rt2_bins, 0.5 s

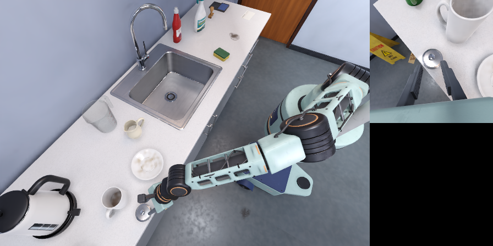R 488 746 981, 33 54 -78, 85 -52 0, 36. Camera 346 700 1710, 24 -42 -87, -87 -50 0

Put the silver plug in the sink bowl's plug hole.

0 138 145 99 128 128 128 140
